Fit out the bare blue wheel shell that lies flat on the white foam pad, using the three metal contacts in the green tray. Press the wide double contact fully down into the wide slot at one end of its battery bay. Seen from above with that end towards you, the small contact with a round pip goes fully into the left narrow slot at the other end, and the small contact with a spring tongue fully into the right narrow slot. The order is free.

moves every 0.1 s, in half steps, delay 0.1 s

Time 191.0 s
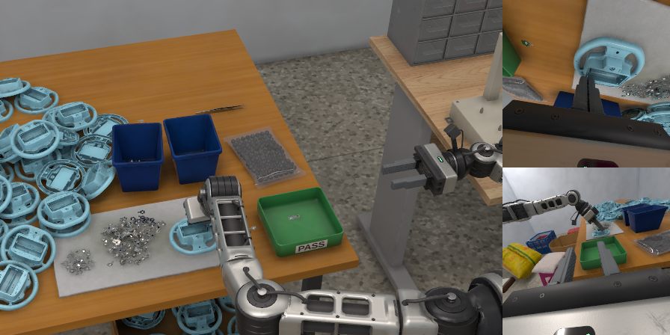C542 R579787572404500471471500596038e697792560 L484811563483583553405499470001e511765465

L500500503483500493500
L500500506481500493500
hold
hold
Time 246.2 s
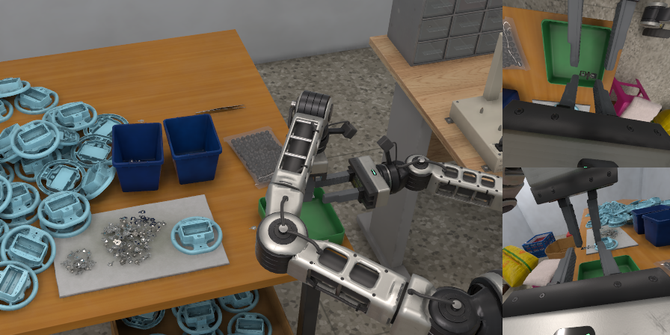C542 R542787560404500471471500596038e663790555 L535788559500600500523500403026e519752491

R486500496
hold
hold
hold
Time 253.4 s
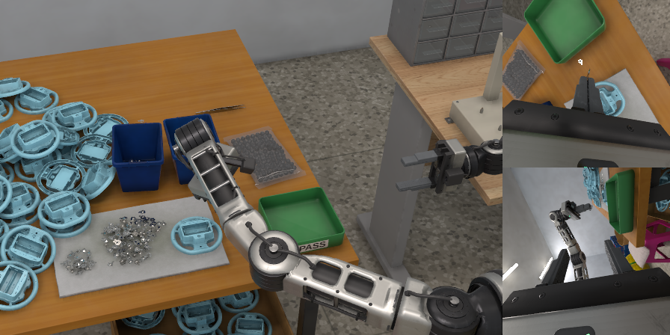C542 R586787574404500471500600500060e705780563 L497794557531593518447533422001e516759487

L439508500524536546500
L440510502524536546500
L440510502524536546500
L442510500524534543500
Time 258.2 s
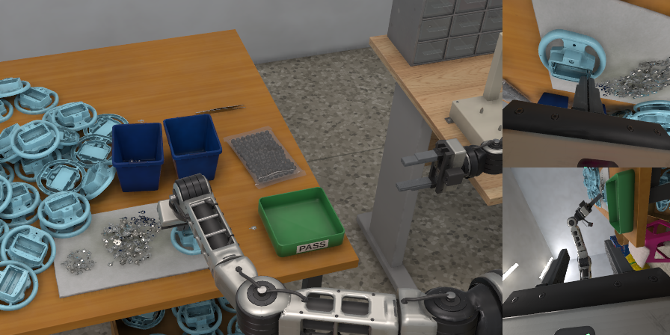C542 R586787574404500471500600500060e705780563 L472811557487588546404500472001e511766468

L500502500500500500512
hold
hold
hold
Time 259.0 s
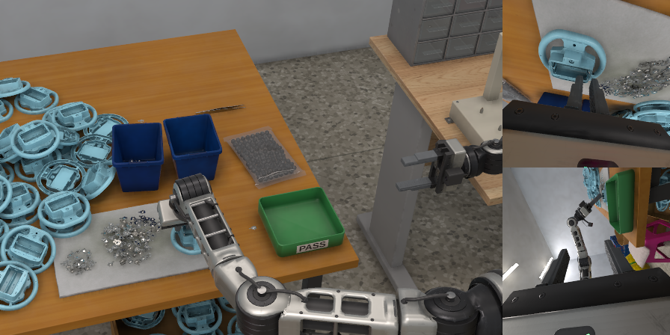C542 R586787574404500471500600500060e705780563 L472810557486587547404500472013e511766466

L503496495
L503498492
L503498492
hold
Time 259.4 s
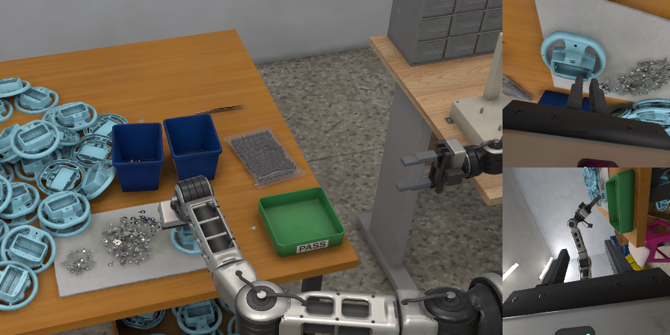C542 R586787574404500471500600500060e705780563 L473809556486587548404500472013e511765465

hold
L500500500500500500487
hold
hold
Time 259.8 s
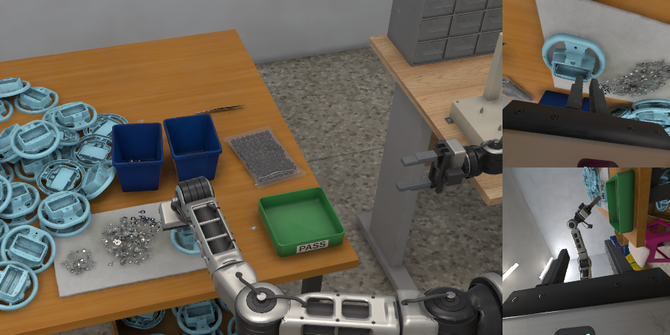C542 R586787574404500471500600500060e705780563 L473809556486587548404500472001e511765464

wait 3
L500502500
L500504500
L500506500
L500506500
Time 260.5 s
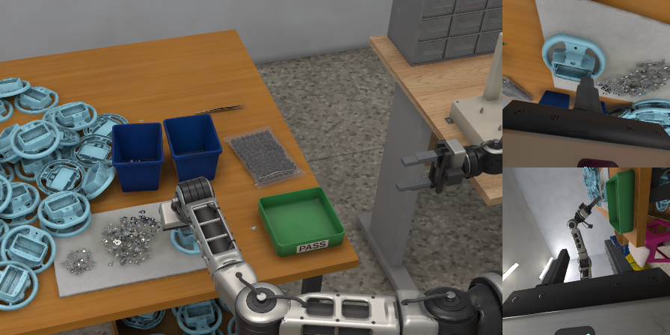C542 R586787574404500471500600500060e705780563 L473810556486587548404500472000e511766464

L500506500
L500506500
L500506500
hold
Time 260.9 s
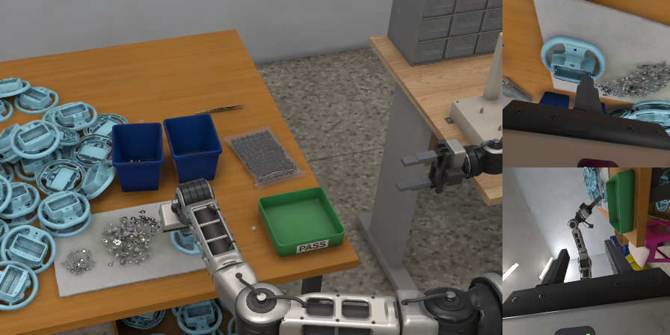C542 R586786574404500471500600500060e705780563 L473810556486586548404500472000e511766464

hold
L500508500
L500510500
L500512500
L500514500
hold
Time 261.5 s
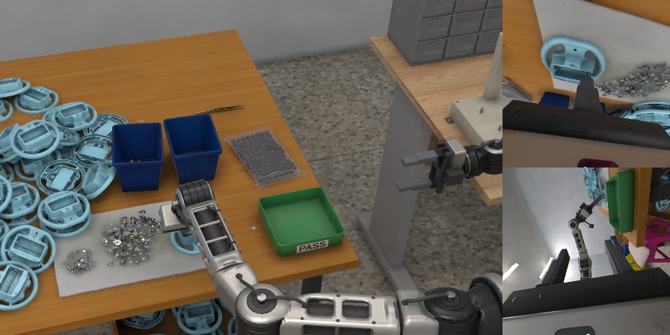C542 R586786574404500471500600500060e705780563 L473811556486586549404500472000e511766463

hold
L500518497
L500524497
L500530497
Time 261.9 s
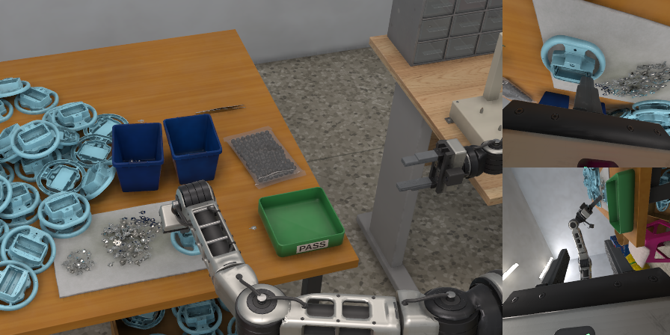C542 R586786574404500471500600500060e705780563 L473811556486586549404500472000e511766463

L500534497
hold
hold
hold
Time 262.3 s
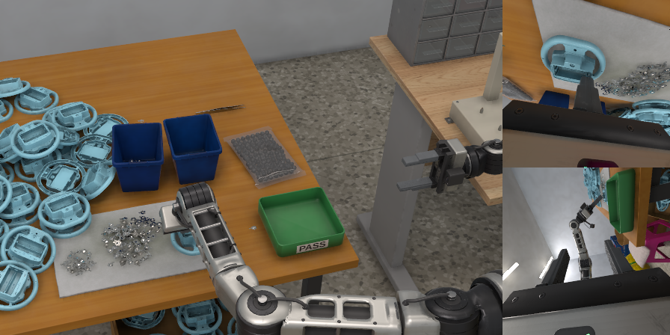C542 R586786574404500471500600500060e705780563 L473811556485585550404500472000e511766463

hold
hold
hold
hold
hold
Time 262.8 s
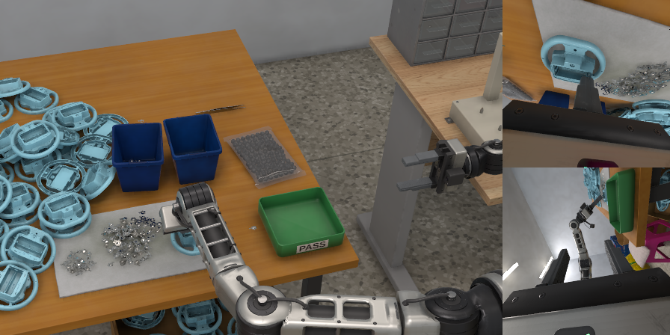C542 R586786574404500471500600500060e705780563 L473811556485585550404500472000e511766463

hold
hold
hold
hold
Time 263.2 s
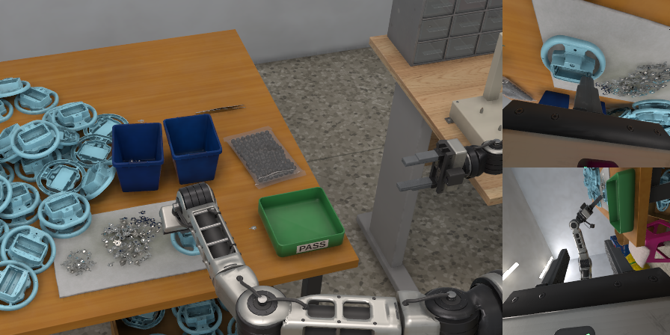C542 R586786574404500471500600500060e705780563 L473811556485585550404500472000e511766463

hold
hold
hold
hold
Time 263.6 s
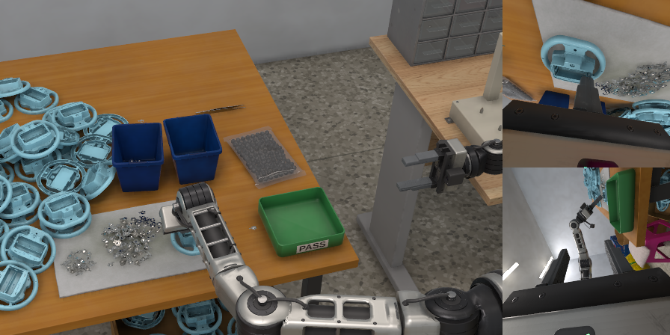C542 R586786574404500471500600500060e705780563 L473811556485585550404500472000e511766463

hold
hold
hold
hold
hold
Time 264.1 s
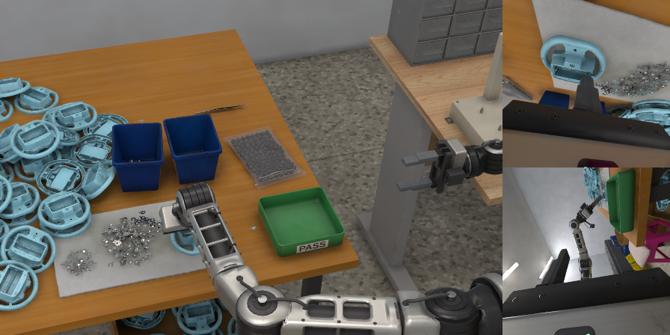C542 R586786574404500471500600500060e705780563 L473811556485585550404500472000e511766463

hold
hold
hold
hold
hold
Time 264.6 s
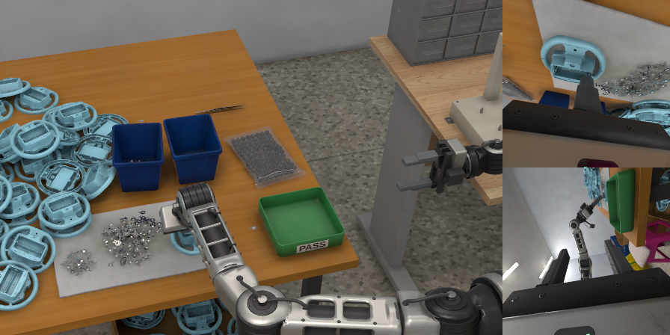C542 R586786574404500471500600500060e705780563 L473811556485585550404500472000e511766463

hold
hold
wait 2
L502538496
L502542496
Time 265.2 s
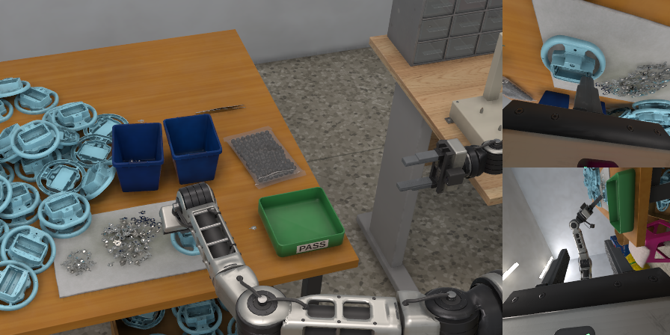C542 R586786574404500471500600500060e705780563 L473811556485585550404500472000e511766463

L502546496
L502550496
hold
hold
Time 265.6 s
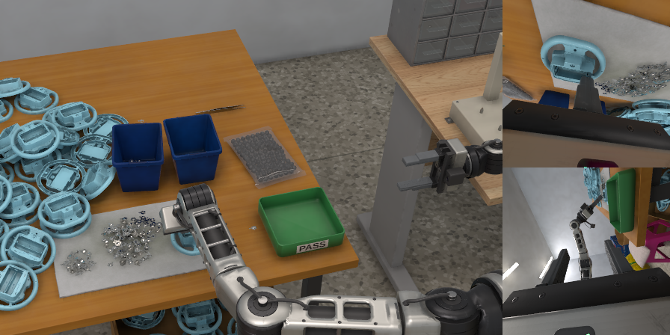C542 R586786574404500471500600500060e705780563 L473811556485584551404500472000e511766462

hold
L500554494
L500558494
L502562493e499500508
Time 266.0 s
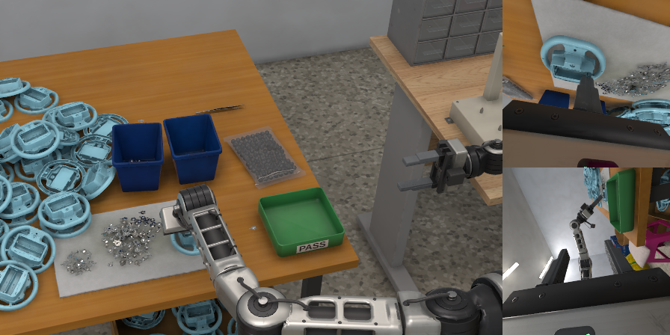C542 R586786574404500471499600500060e705780563 L473811556485584552404500472000e511766462

L502566493e501506510
Le501510510
hold
hold
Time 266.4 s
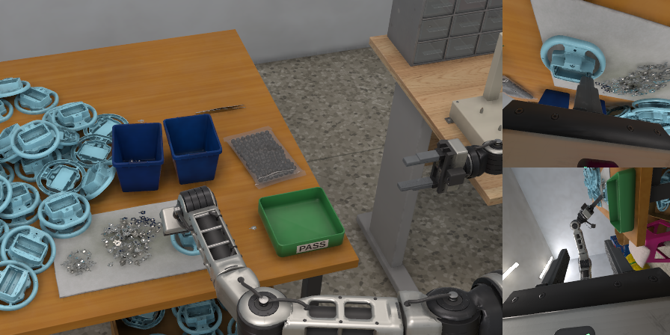C542 R586786574404500471499600500060e705780563 L473811556484583553404500472000e511766461

hold
hold
hold
hold
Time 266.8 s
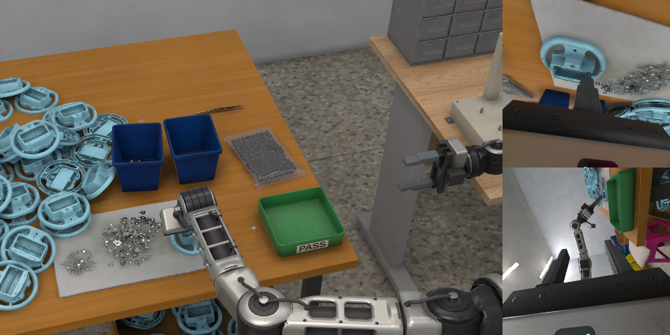C542 R586786574404500471499600500060e705780563 L473811556484583553404500472000e511766461

hold
hold
L502564493
L502550496
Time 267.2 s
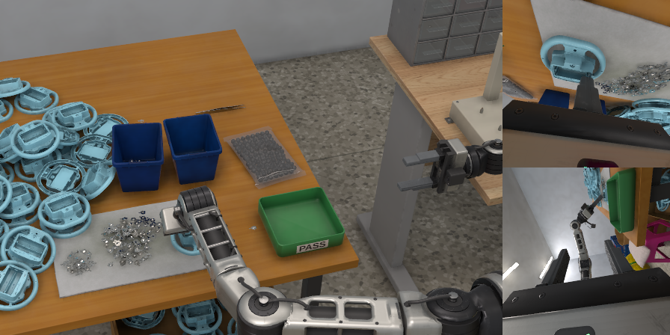C542 R586786574404500471499600500060e705780563 L473811556484583553404500472000e511766461

L500532497
L500516497
L500500500
L498492501
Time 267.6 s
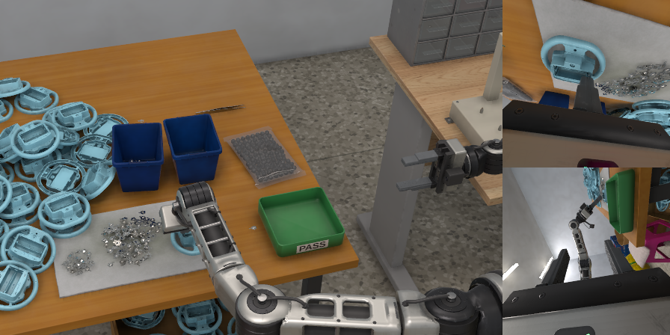C542 R586786574404500471500600500060e705780563 L473811555486586549404500472000e511765463

L497488505497500500510
L498490507500500500508
L498496507500500500513
L498500507
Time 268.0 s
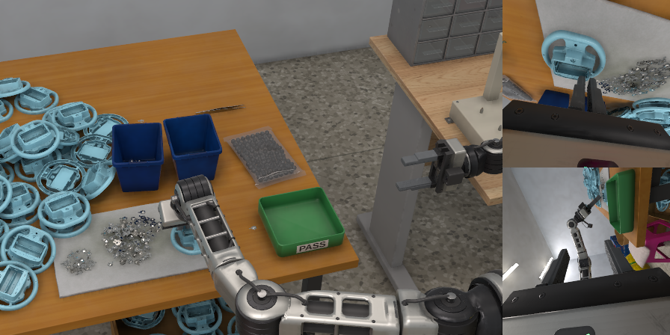C542 R586786574404500471500600500060e705780563 L473809557486587548404500472013e511765465

L498500507
L498500504
hold
L500502500
hold
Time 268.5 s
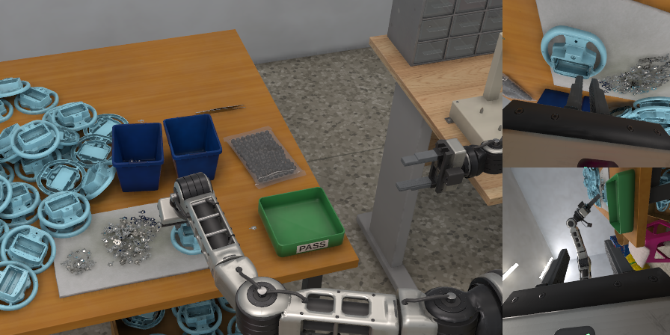C542 R586786574404500471500600500060e705780563 L472809558486587548404500472013e511765466

hold
hold
hold
L500502500
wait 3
L499506498
L499510498
L499510498
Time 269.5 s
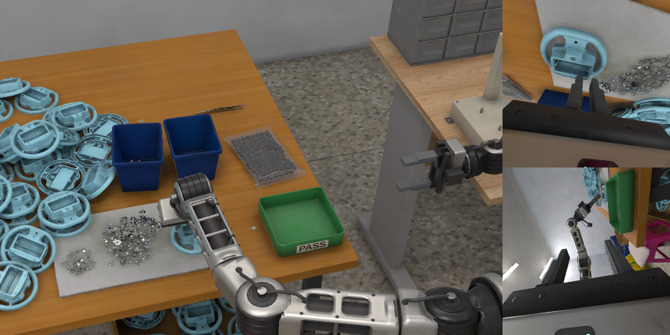C542 R586786574404500471500600500060e705780563 L472809557486587548404500472013e511765466

L500508500
L500506500
hold
hold
